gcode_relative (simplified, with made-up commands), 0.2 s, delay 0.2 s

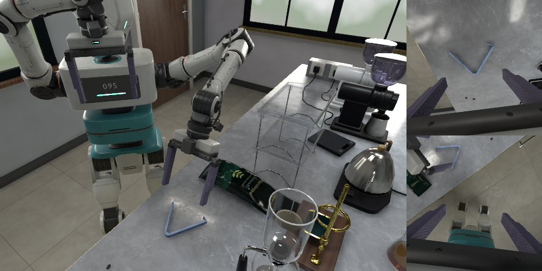R 372 25 355, 0 0 -100, 0 -100 0, 128. L 539 200 116, 29 -31 -91, 73 68 0, 128. Camera 1090 135 686, -81 18 -56, 21 98 0

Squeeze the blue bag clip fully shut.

T2 G91 G1 X2.5 Y-3.0 Z-26.4 A-0.2 B0.0 C0.0 S128.0
